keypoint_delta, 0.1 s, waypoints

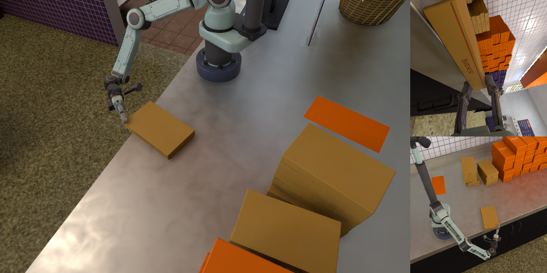R -267 663 534, 43 0 -90, 0 -100 0, 25. Camera 679, -2 81 58, 100 2 0

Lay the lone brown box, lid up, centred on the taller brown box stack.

R502480499499497501499506500
